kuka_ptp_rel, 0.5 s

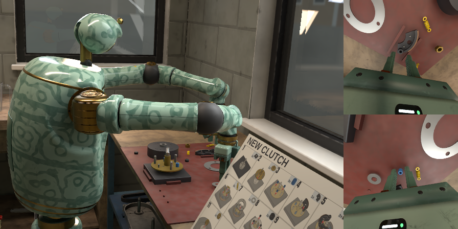R joints 104 27 -104 85 -114 92 -105, 559 -135 21, 0 0 -100, 70 71 0, 23. L joints 108 15 -106 59 132 -98 93, 628 125 68, 0 0 -100, -35 94 0, 29. Torso joints 257. Base. Camera -57 -1375 571, 31 92 -24, 95 -30 5

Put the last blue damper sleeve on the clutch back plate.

R: PTP_REL {A1 2.46, A2 0.51, A3 0.34, A4 1.39, A5 0.94, A6 2.05, A7 -0.36}
R: GRIP(0.0)
L: PTP_REL {A1 0.03, A2 0.04, A3 -0.01, A4 0.10, A5 -0.01, A6 0.02, A7 0.05}
